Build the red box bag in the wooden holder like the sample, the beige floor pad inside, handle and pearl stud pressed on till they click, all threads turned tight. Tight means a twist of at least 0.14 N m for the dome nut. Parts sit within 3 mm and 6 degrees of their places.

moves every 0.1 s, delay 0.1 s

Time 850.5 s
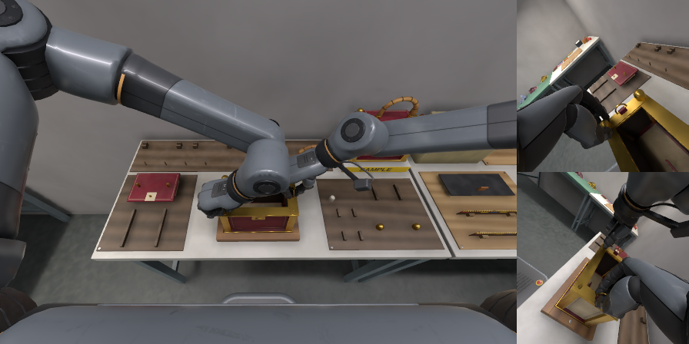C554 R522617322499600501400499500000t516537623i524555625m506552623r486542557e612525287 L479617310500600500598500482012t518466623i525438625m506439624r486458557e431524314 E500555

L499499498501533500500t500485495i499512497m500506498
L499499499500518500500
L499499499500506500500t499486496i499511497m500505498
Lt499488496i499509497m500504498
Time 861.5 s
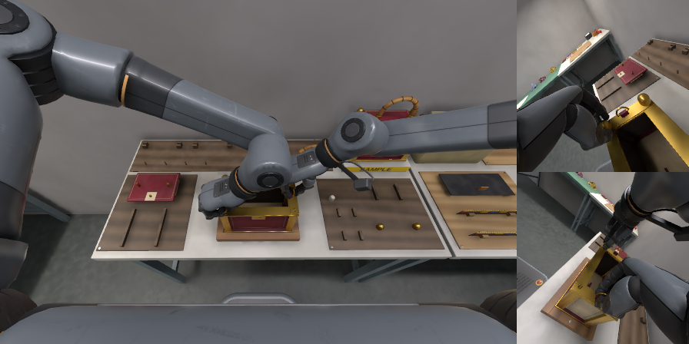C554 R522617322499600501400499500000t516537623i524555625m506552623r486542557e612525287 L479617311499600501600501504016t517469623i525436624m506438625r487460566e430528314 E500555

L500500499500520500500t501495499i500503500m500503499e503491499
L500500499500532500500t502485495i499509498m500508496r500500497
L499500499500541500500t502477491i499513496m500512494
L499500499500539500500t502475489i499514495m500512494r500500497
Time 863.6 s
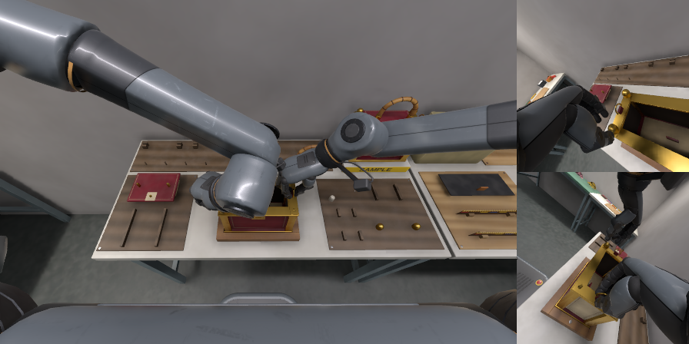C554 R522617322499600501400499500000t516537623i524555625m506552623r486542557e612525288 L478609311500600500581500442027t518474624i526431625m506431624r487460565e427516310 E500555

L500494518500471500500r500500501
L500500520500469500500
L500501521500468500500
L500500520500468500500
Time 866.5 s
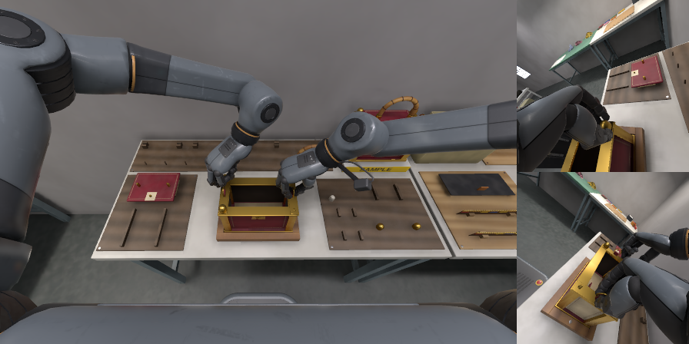C554 R522617322499600501400499500000t516537623i524555625m506552623r486542557e612525287 L478616333500600500582500558015t517469624i525438625m506438625r487460567e431531315 E500555

L501500501500511500500t501489496
L501499500500522500500t501488496i499509497m500506498r500500497
L501499499500535500500t501487496m500506498r500500497
L500499499500545500500t501486496i499511497m500507498r500500497
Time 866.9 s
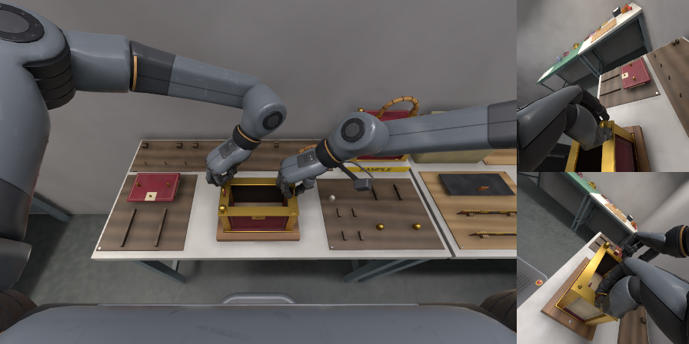C554 R522617322499600501400499500000t516537623i524555625m506552623r486542557e612525287 L478616333500600500593500537012t517467623i525438625m506439624r487460563e431530315 E500555

L500499499500550500500t502484495i499512496m500507497r500500497
L500499499500550500500t502482494m500508497r500500497e495477493
L500499499500550500500i499512496
L500498498500550500500t502483494i499511496m500507497r500499498
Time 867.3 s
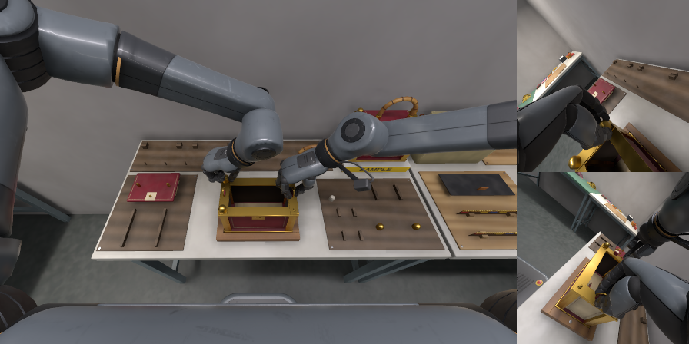C554 R522617322499600501400499500000t516537623i524555625m506552623r486542557e612525287 L478617333500600500594500465011t517467623i525439625m506440624r487460559e431522313 E500555

L499498498501550500500t502484494m500506497
L499499499501549500500t502486495i499510496r500499499
L499499500500549500500t501486496i499510497m500505498r500499499
L499499500500550500500r500499499e466485475
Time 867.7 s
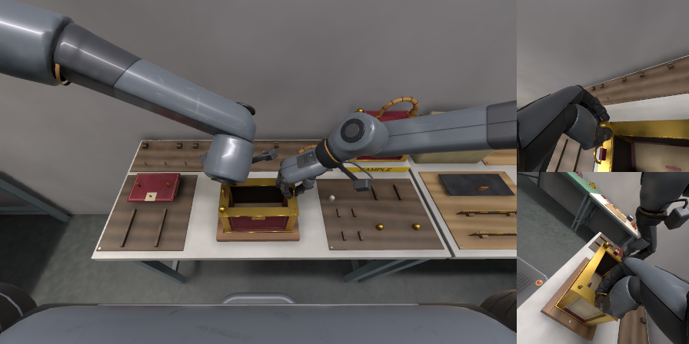C554 R522617322499600501400499500000t516537623i524555625m506552623r486542557e612525287 L478617332500600500545500411011t517467623i525439625m506440624r487459558e422515307 E500555

L499499500500550500500t501485495r500499499
L499499500500550500500
L499499501500550500500t501488496i499509497m500505498e475488474
L498500500499548500500t501490497
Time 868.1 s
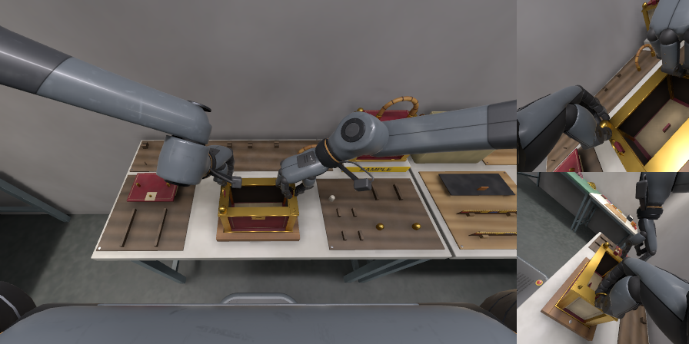C554 R522617322499600501400499500000t516537623i524555625m506552623r486542557e612525287 L478617332499600500472500404011t517466623i525439625m506439624r486457557e407510296 E500555

L499500500499541499500m500504498
L500499501500532499500t501491497i499509497
L500499502500517499500m500505498
L500498502500505499500
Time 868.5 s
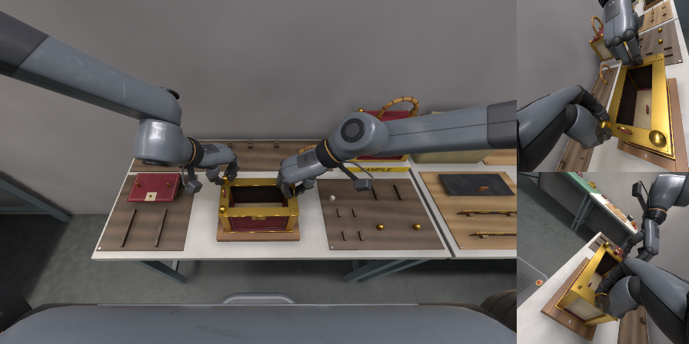C554 R522617322499600501400499500000t516537623i524555625m506552623r486542557e612525287 L477617332498600501425499434012t517467623i525439625m506439624r486457556e413499292 E500555

Lt502488497i499509497m500506498
Lt502486496i499510497
hold
L500499501t502487496
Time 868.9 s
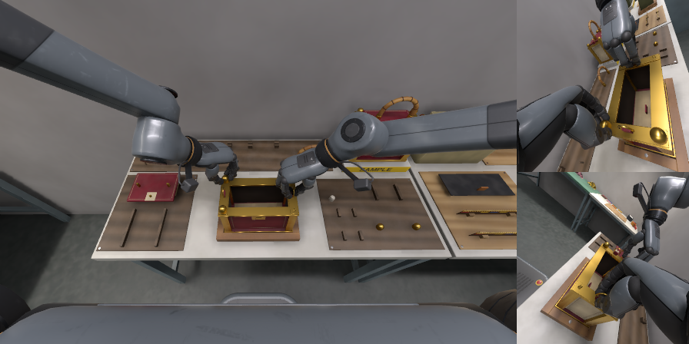C554 R522617322499600501400499500000t516537623i524554625m506552623r486542557e612525287 L477617332499600500424500435011t517467623i525439625m506439624r486457556e417496292 E500555

Lt501491497i499507497m500504498
L499500502t500497499i500502499m500501499
L499499503500497500500t500501500i500499500m500499500
L500496501500487501500t500501500i500499500m500499500
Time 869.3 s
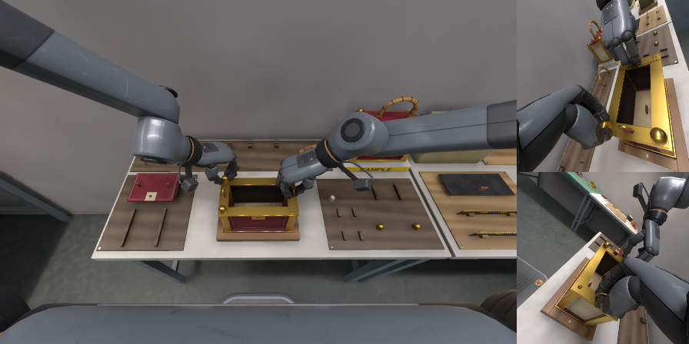C554 R522617322499600501400499500000t516537623i524555625m506552623r486542557e612525287 L477617333499600500424500435013t517468623i525438625m506439624r486457556e417496293 E500555

L500493500500475501500t500501500i500498500m500498500e451535491
L498493500500463500500t500502500i500498500m500497500e468531497
L500495501501454500500t500504500i501494500m500496500r500501502e495520511
L503497501501450500500m500496500r500501505e518512523
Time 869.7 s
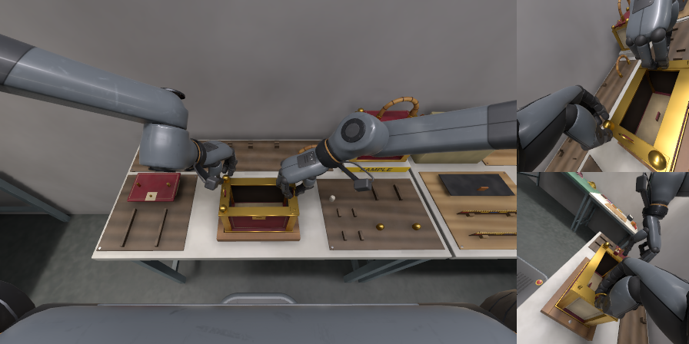C554 R523617322499600501400499500000t516537623i524554625m506552623r486542557e612525287 L477614333499600500458499409018t517470623i525435625m506436624r486457557e403507291 E500555

L503499500500450500500t500503500i500498499r500501505
L502500499500450500500r500501506
L502501499500450501500i500501500r500501505
L502503499500450501500r500501504e540513526
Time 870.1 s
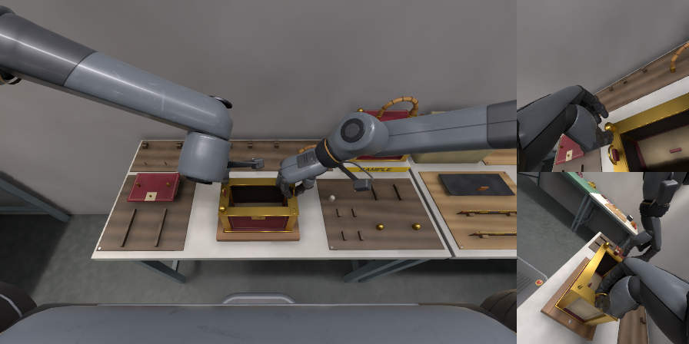C554 R522617322499600501400499500000t516537623i524554625m506552623r486542557e612525287 L478613333500600501531500405024t517473623i525432624m506433624r487459563e412512301 E500555

L502506499499450501500
L502507500499450500500r500500501
L501507500499450500500
L501505501500450500500
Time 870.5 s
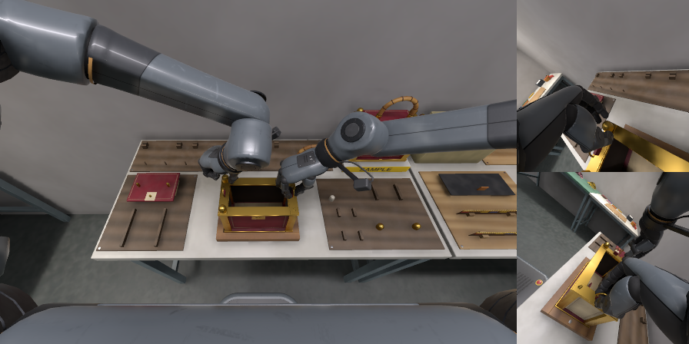C554 R522617322499600501400499500000t516537623i524554625m506552623r486542557e612525287 L478615333500600500587500452025t517474623i525432625m506433624r487460566e426519310 E500555

L500503501500450501500
L500501501500450500500e506518506
L500501501500452500500
L500500501500459500500
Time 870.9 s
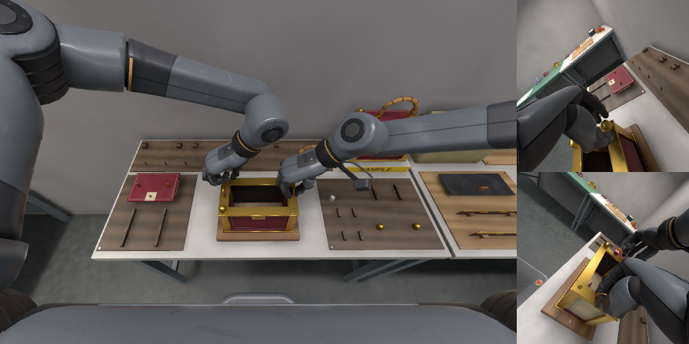C554 R522617322499600501400499500000t516537623i524554625m506552623r486542557e612525287 L478616333500600501597500524025t517474623i525432625m506433624r487460566e431528314 E500555

L500500501500468500500
L500500501500482500500
L500501500500494500500
L500500500
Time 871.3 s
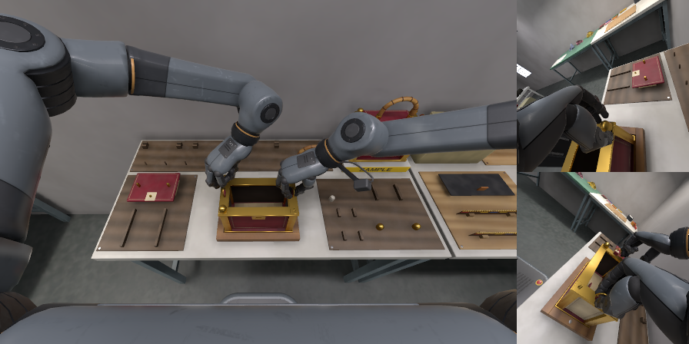C554 R522617322499600501400499500000t516537623i524554625m506552623r486542557e612525287 L478616333499600501580500560025t517474623i525432625m506433624r487460566e430533315 E500555

hold
hold
hold
L501502501499501500500t500496500i499505500m500504500
hold
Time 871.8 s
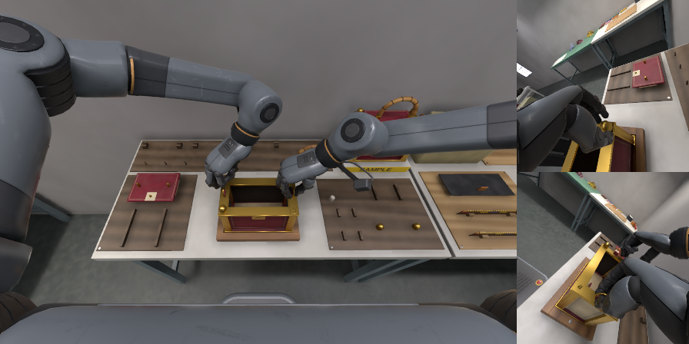C554 R522617322499600501400499500000t516537623i524554625m506552623r486542557e612525287 L478616333499600501580500559024t517473623i525433625m506433624r487460566e429533315 E500555

L501502501499502500500t500496500i499506500m500504500
L501501501500502499500t500497500m500504500
Rm500482488 Lt500497500i500501499
L500500500500503500500t501494498i500505498m500502499
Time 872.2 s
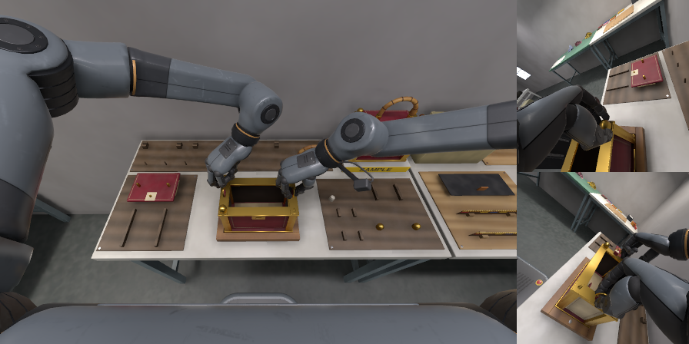C554 R522617322499600501400499500000t516537623i524554625m506552623r486542557e612525287 L478617333500600500582500557015t517469623i525437625m506438625r487460566e430533315 E500555

L501500500500512500500t501487496i499509497m500505497r500500497
L501500500500523500500t502483494i499511497m500507496
L501499500500535500500m500507497r500500497
L500498499501545500500t502482494i499511496m500508497r500500497e504481497
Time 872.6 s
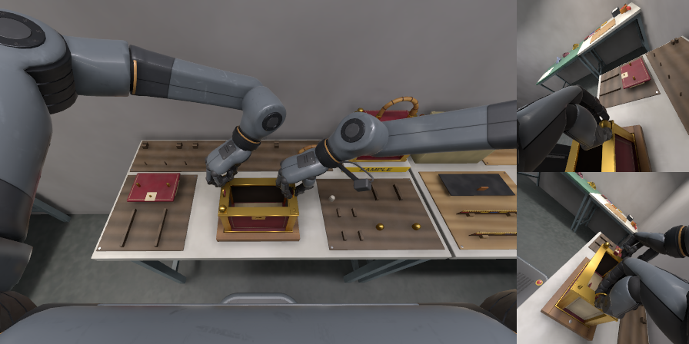C554 R522617322499600501400499500000t516537623i524554625m506552623r486542557e612525287 L478617333500600500593500536011t517467623i525439624m506439623r487460564e431532315 E500555

L500498499501549500500t502481493i499512496r500500497
L500498499500549500500t502479493i499513496m500509497r500500497
L499498499500549500500t502478491m500509496r500500497
L499498498501550500500t502479492
